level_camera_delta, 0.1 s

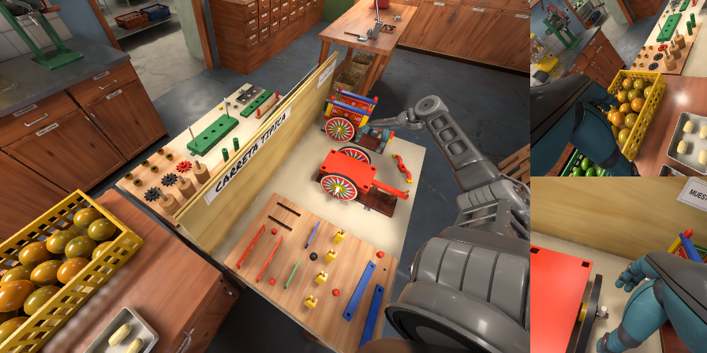R 426 587 580, -16 97 -17, -70 1 71, 76, tips 16 3 125, 23 93 126, 6 95 126, -10 40 66. L -463 262 -193, 0 100 0, 33 0 -94, 96, tips 15 12 123, 21 -106 124, 4 -106 125, -13 -107 122. Base. Head -48 55. Camera 1603, 0 81 58, 100 0 0

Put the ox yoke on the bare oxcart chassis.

R529511487502529498484t499509500i500490500m500488500r500500500 L500500500500500500500 B500500500
